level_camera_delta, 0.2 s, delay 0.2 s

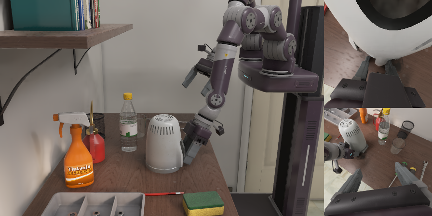R 131 273 1216, -58 75 -34, -63 -15 76, 94. L 80 464 994, -45 88 -13, -28 0 96, 47. Camera 1246, 0 28 96, 100 -1 0

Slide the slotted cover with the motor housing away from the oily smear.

R500500500500500500500 L478500493
